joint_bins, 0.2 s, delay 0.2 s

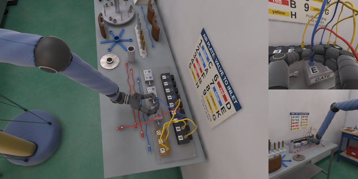R joints -1 85 -75 73 -13 -74 -94, 156 -1208 86, -7 -99 -8, -100 7 5, 2, tips 0 -15 161, 15 7 160, -15 11 161. Torso joints 899. Base. Camera -252 -1130 1041, 46 7 -88, 13 -99 -1

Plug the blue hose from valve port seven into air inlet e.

128 127 128 127 129 129 127 0 128 128 128 128 127 128 128 128 128 128 128 128 128
